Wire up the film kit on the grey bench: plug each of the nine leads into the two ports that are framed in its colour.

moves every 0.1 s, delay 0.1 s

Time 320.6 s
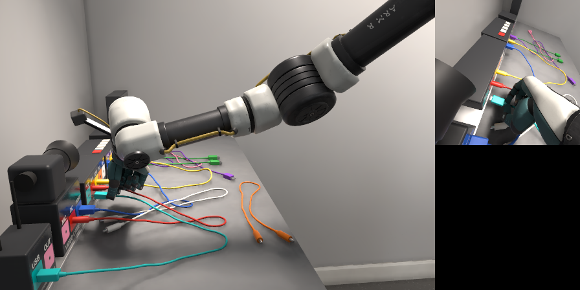C516 R442581425470594487507516598000t516537607i519552609m506544566r490541559l478541554e536517398

R502499500496504498500t502507496i502493495m500501498r500501498
hold
Rm500500498r500501498l500501498
Rt502509496i499492495
Rt501510495i498492495
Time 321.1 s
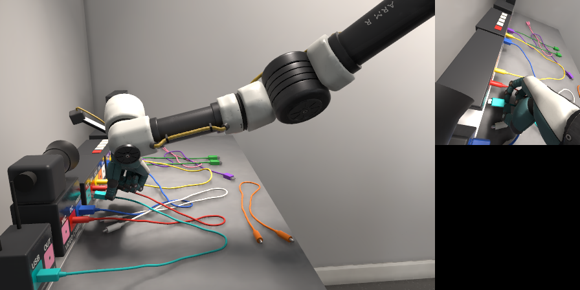C516 R442581425471594484511519598000t517537607i522551608m506545564r490543557l478542551e534516397

Rt502509496r500500499
Rt502507497i501493496
Rt502507496m500501499
hold
R502498500t502508496i500492495
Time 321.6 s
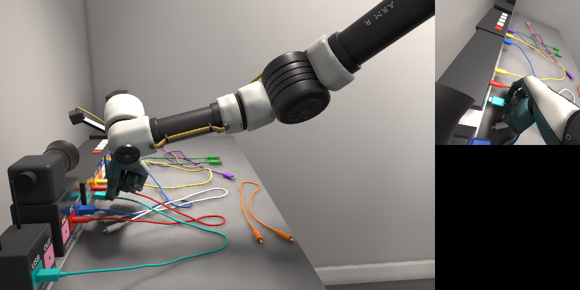C516 R442581425471594484511519598000t517537607i521551608m506545563r490543556l478542551e534516397

Ri500493495
hold
hold
Rt502509495i499492495
Rt502511494i499491494
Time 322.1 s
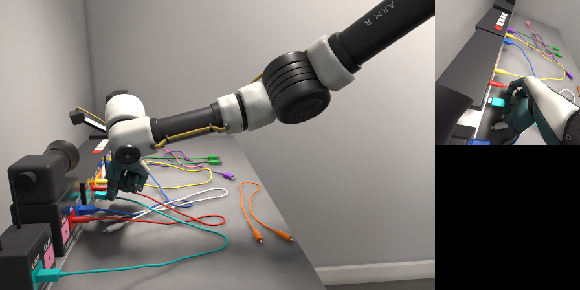C516 R442581425471594484511519598000t517537607i522551608m506545563r490543556l478542551e534516397

R501497499t502510495
R500498498t502506497i501494496
R499498497t502505498i501495497m500499502r500500501l501500501
R499498497r500499502l501499502
R499497498t502506497i500494496m500499502
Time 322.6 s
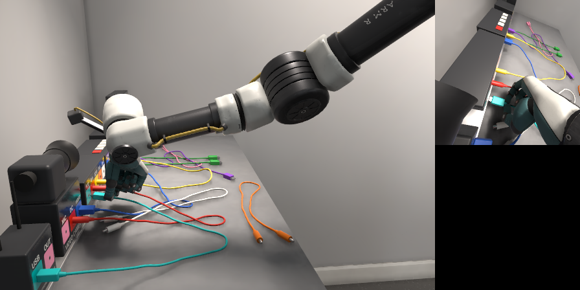C516 R441581425471594484511519598000t516537607i519551608m507545564r490543557l479541552e533516395

R499497498
R499498499t502508496i501493495m500500499r500501499l500500499
R499498499
R499496498t503509496i502492495m500501499r500501498l500501499
R499494498t503509495i502491494
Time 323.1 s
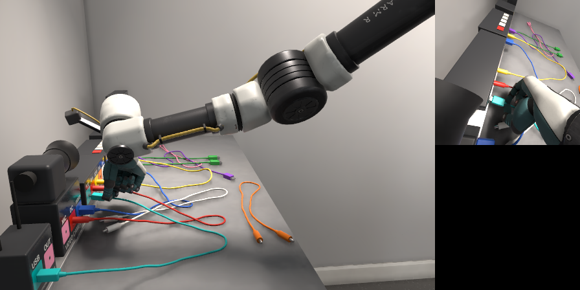C516 R440581425471594484511519598000t516537607i519551608m507544564r490543557l478541552e531515393

R499493499t503510495
R499492499t503511494i502490493
R498492498m500500501r500500501
R498493498t503512494i502489493
R498493498t503512493i502488492
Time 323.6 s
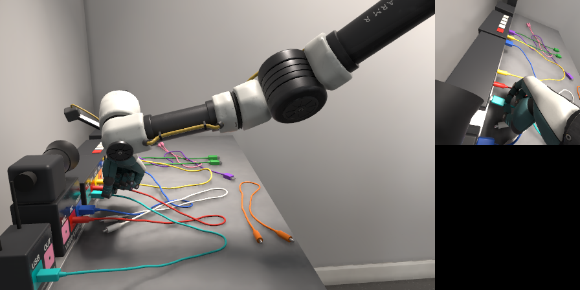C516 R440579425471595484511519598000t516537607i520551608m507545564r490543557l478542552e532515394

Rt503513493
hold
Rt504514492i503487491m500500499r500500499
hold
Rt504515491i503486490
hold
R500496499
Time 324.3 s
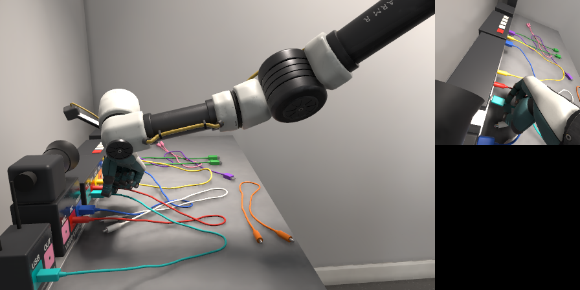C516 R440579424471595484511519598000t516537607i519551608m507545563r490543557l478542552e532515395

R503497500
R504498500500499501500
R503498499500498500500t503513492i502488491m500500499r499500499l500500499
R503498499500497500500t503509495i502491494
R503498499500497500500t502507496i501493495
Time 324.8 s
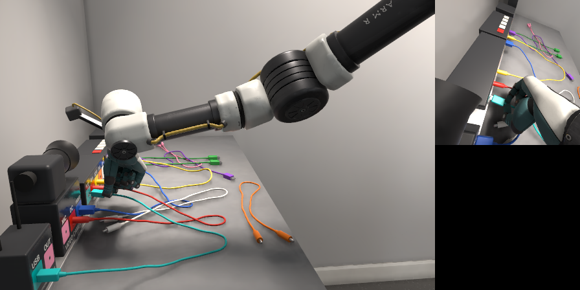C516 R441579424471594484509520598000t516537607i520551608m507545563r490543556l478542551e534515397

R502499499500498500500
hold
hold
hold
R502498500500499499500
R502499500
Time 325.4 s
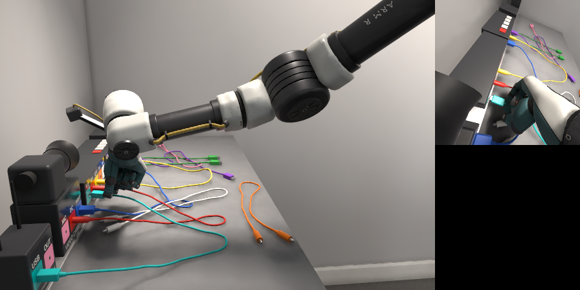C516 R441579424472594483506520598000t516537607i519551608m507545563r489543556l478542551e534515398

R502500500501499498500
R502500499501499498500
hold
hold
hold
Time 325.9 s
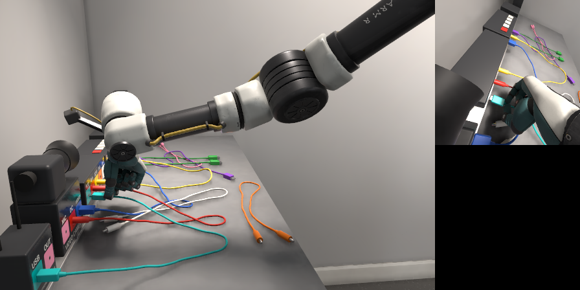C516 R441580424475595483505519598000t516537607i519551608m507545563r489543556l478542551e533515396

R501497499
R500497499
R499497499
R499497499
R499497499t503509496i502492495
R498496498
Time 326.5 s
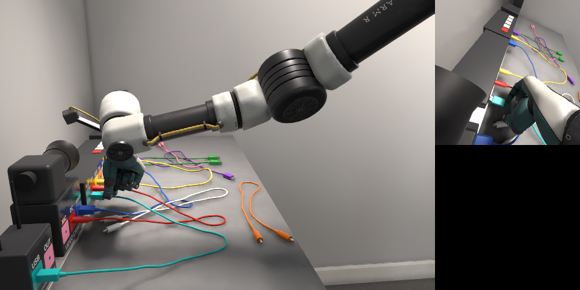C516 R440580424475595483505519598000t516537607i519551608m507545563r489543556l478542551e531515394

R498495498t503510495i502491494m500500501l501500501
R498495499r500500501
R498494500t503511494i502490493
R498493500t503512494m500500501
R498494499i502489493
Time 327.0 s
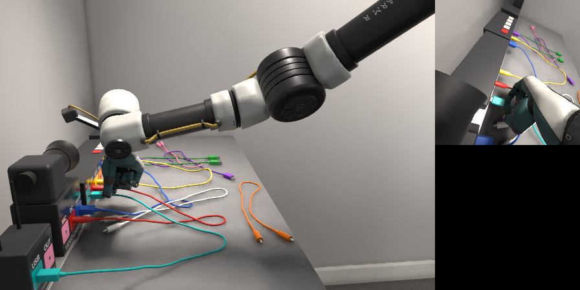C516 R440579425475595483505519598000t515537607i520551608m507545564r490543557l478542552e531514394

R497496498t504513493i502488492
R497496497
Rt504514492i502487491
hold
Rt505515491i503486490m500500499
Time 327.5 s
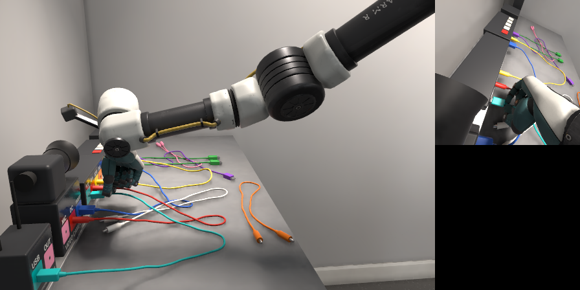C516 R440579425475595483505519598000t515537607i520552608m507545564r490543557l478542552e530514393

hold
hold
R496496496
R495496496
R493495495
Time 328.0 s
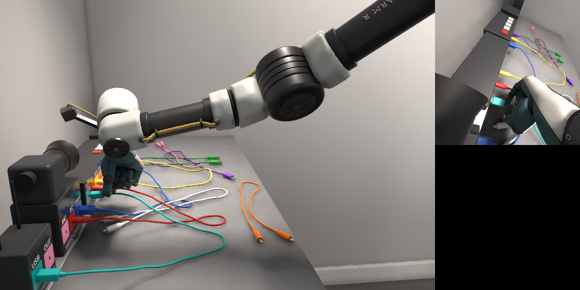C516 R440579425475595483505519598000t514537607i519552608m507545563r490543557l478542552e530514393

R492495495r500501499l500500499
R492495495
R491495494
R490495494500499501500
R491495494
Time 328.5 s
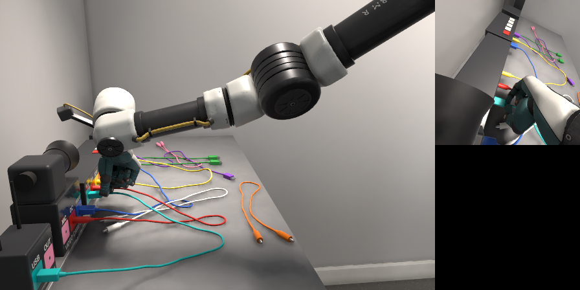C516 R438579425476596483506519598000t514538607i519552608m507545563r490543556l478542551e526512389

hold
hold
R498495497500500501500
R502497499t505510494i502491494m500500502r500499501l500499501
R503497500500500500500t504501498i500502498m500499507r500499503l501498505
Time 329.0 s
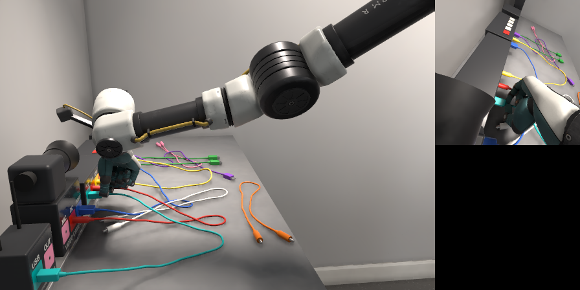C516 R438579425476596483506518598000t514538607i519552608m507545563r490543556l478542551e528513390

Rt504494500i499510499m500499506r501496507l500499506
R502495499t504493500i499511500m499499508r500498508l501499507
R503492499
R505486499t502491502i499507501l501499503
R508481497501499500500t502492500m500500502r500500502
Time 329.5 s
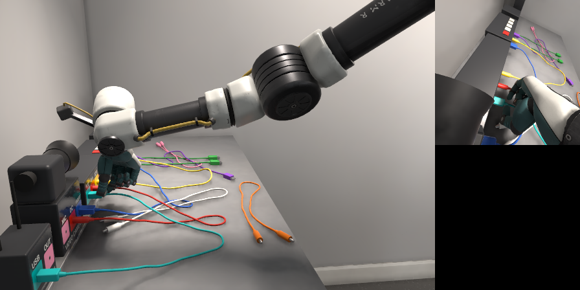C516 R439576424476596483506518598008t518530607i518564608m506543573r490540565l479539559e530513394

R510477487503494499500t500497500i499502500
R510475474504489498500
R508479459507483498500t499503500
R507486448509478498500
R510492442509475499500
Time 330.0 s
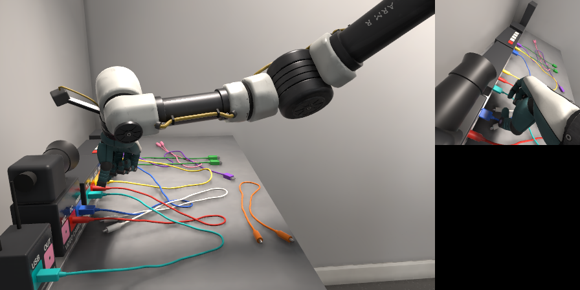C516 R443566409481598489482508598012t518528606i517566608m506543574r490540566l479539560e538517401

R515496443508473500500
R524499447505473500500
R533500451502472500500
R540501455501472500500
R543502456500472500500
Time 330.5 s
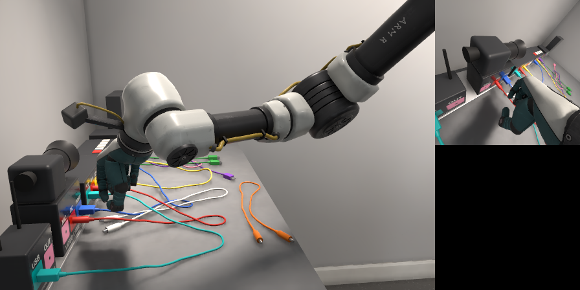C516 R457566381486599490437499577011t518528606i517566608m506543574r490540566l479539560e552524405

R543502456499472500500
R544503455499472499500
R545504457497472500500
R547504459495473501500
R549505463492474502500
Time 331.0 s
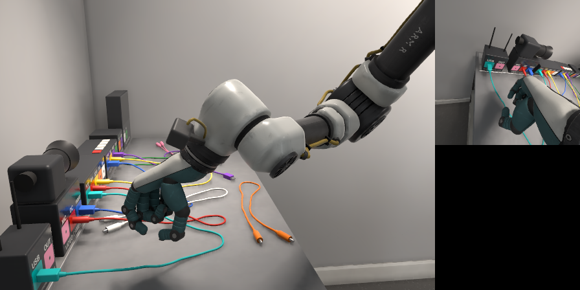C516 R481568358492598482407500537011t518528606i517566608m506543574r490540566l479539560e569528412

R551507466490475502500
R553508467489476501500
R553508467488476500500
R550507468488476500500
R545506471489479499500
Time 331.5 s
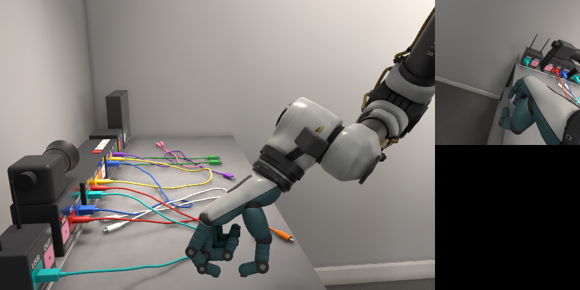C516 R509572340502592462400499492011t518528606i517566608m506543574r490540566l479539560e591527416

R535505477491484498500
R523504484494489498500
R511503492497494499500
hold
hold
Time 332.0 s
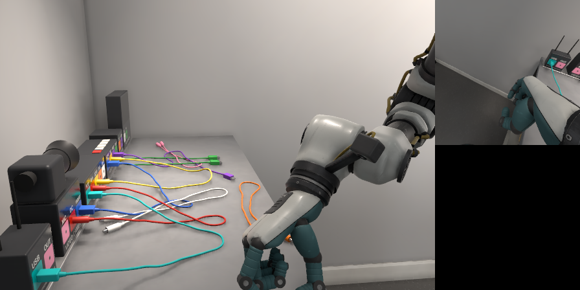C516 R521573333511589455403499475011t518528606i517566608m506543574r490540566l479539560e599527415

hold
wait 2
R500500498
R499501497
hold
R499499498
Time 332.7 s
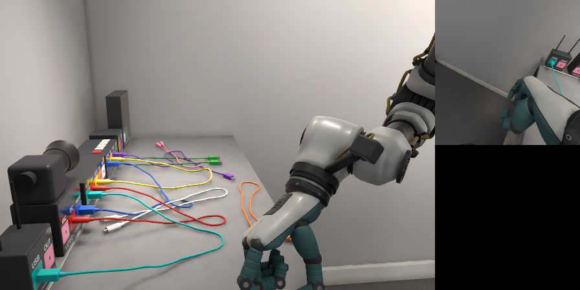C516 R520574333511588455403499475011t518528606i517566608m506543574r490540566l479539560e599528415

hold
hold
hold
B498497500
B495492500
B492488500
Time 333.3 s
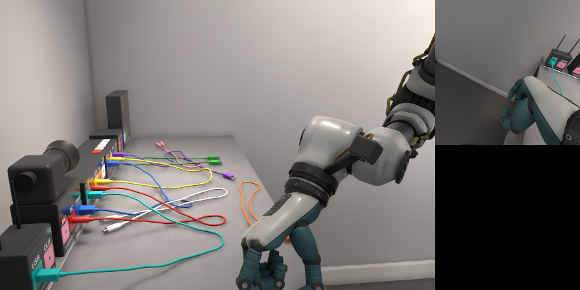C516 R520574333511589455403499475011t518528606i517566608m506543574r490540566l479539560e598528417

B490484500
B487479500
B485475499
B483472499
B481469500
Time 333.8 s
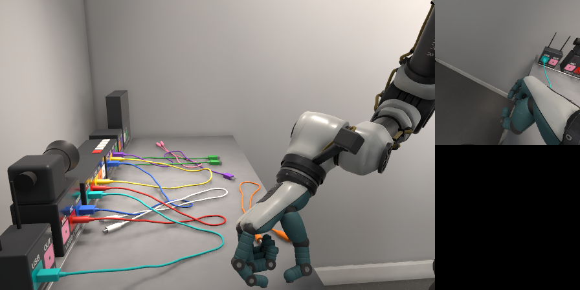C516 R519574347511588455403500475011t518528606i517566608m506543574r490540566l479539560e597527431

B479467500
B478465499
B478464499
R500499499 B477464500
B477464500
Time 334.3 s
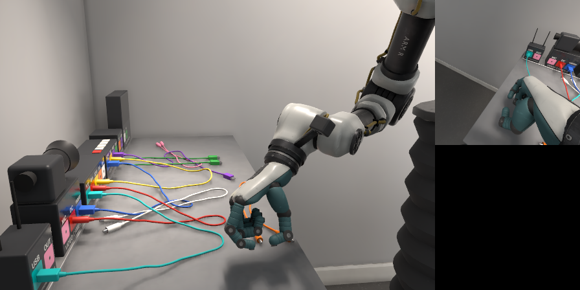C516 R517574369511588455403499475011t518528606i517566608m506543574r490540566l479539560e595527453

B478465499
B479466499
B480467500
B481470500
B483473500
